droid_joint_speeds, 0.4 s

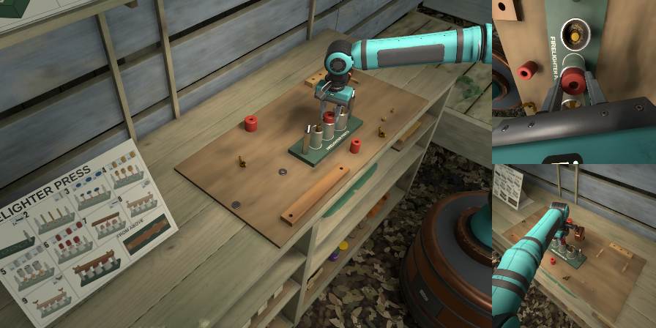R joints -10 9 96 0 75 102, 733 116 115, 0 0 -100, 100 -3 0, 38. Camera 513 1213 960, 31 -64 -70, -90 -44 0

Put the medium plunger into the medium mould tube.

[0.00, 0.00, 0.00, 0.00, -0.01, 0.00, 0.53]
